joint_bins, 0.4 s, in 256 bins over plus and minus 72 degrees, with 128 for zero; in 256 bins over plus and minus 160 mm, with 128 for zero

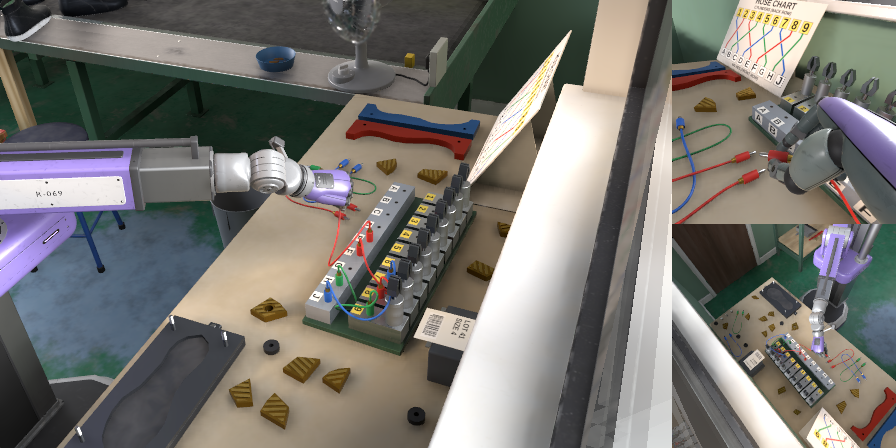R joints -31 85 107 32 -40 -2, 619 465 90, -12 51 -85, 89 43 13, 0, tips 16 35 122, 16 60 122, 7 32 73, -8 29 66, -16 31 58. Torso joints 590. Base. Camera 1142 -647 962, -34 71 -61, 92 40 -4

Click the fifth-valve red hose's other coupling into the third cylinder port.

124 137 142 99 121 129 0 128 128 128 128 128 128 128 128 128 128 128 128 128 128 128 128 128 128 128
